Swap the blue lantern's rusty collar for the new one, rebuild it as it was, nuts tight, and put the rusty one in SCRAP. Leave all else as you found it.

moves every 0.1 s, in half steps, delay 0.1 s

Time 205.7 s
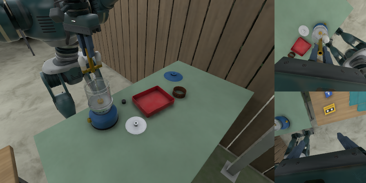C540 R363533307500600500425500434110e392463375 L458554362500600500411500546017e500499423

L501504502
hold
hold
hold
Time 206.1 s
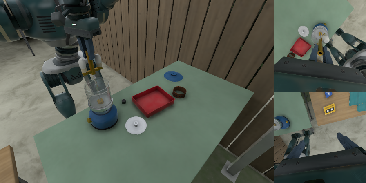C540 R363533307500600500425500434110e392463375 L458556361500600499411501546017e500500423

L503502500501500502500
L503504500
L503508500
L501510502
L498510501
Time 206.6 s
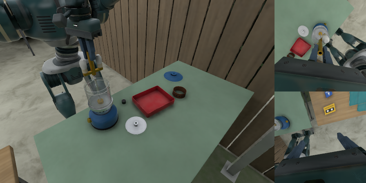C540 R363533307500600500425500434110e392463375 L459557361499600500411500546017e501501423

L500510500
L500510500
L500510500
hold
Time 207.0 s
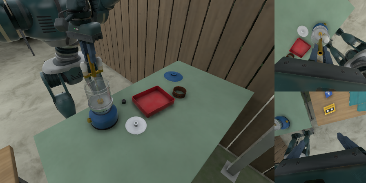C540 R363533307500600500425500434110e392463375 L459559361499600500411499546017e501502423

hold
hold
L500514500
L500532500
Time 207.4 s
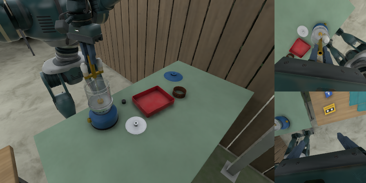C540 R363533307500600500425500434110e392463375 L459560361499600500411500546017e501502423

L501558502e504522492
L500576500e504528489
L500586500e505536486
L501588502e505542486
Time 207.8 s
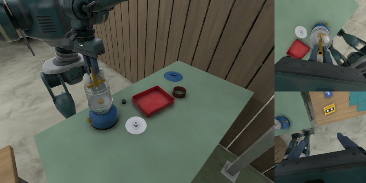C540 R363532307500600500425500434110e392463375 L458574361499600500411500546017e502507421

L501582502e503540488
L501570502e502536489
L501548502e498524491
L501530502
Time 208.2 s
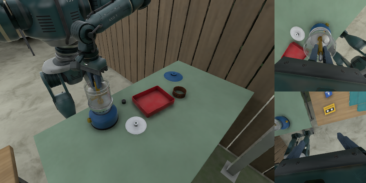C540 R363532307500600500425500434110e392463374 L459588361499600500411500546017e503515419

L502512499
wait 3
L501500502500500500510
L501500502500500500508
hold
hold
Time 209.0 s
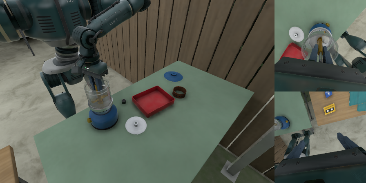C540 R363533307500600500425500434110e392463375 L459593361499600500411500546017e503517418

hold
hold
L499488498500500500508
L499464498
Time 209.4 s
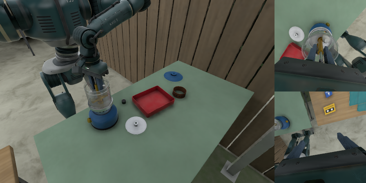C540 R363532307500600500425500434110e392463375 L459593361500600500411500546025e503517418

L500432500
L500398500e496448515
L513392498500498500512e497446520
L534410492500494500500e501458522
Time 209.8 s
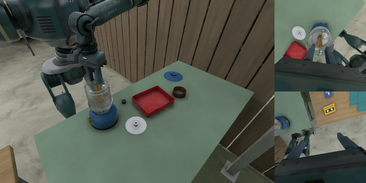C540 R363532307500600500425500434110e392463375 L459579361500600500411500546033e503510420

L565448483501488502500
L596486475500482500500
L612526473500478500500
L606562475502476499500
